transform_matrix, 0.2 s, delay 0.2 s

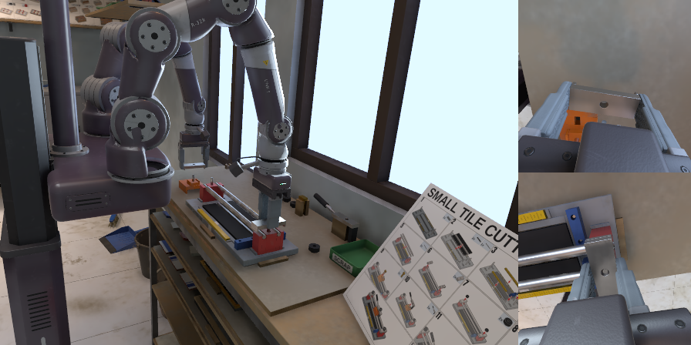R 343 -242 112, 0 0 -100, -1 -100 0, 29. L 377 345 77, 1 1 -100, 99 -11 1, 80. Base. Camera -116 -946 497, 49 82 -30, 86 -50 6
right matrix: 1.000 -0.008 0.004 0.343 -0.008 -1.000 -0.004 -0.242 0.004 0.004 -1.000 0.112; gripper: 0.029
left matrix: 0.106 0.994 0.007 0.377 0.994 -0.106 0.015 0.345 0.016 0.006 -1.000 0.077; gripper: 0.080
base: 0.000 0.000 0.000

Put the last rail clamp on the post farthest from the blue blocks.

right matrix: 1.000 -0.008 0.006 0.344 -0.008 -1.000 -0.003 -0.243 0.006 0.003 -1.000 0.096; gripper: 0.000
left matrix: 0.066 0.998 -0.001 0.365 0.998 -0.066 -0.001 0.252 -0.001 0.000 -1.000 0.109; gripper: 0.070
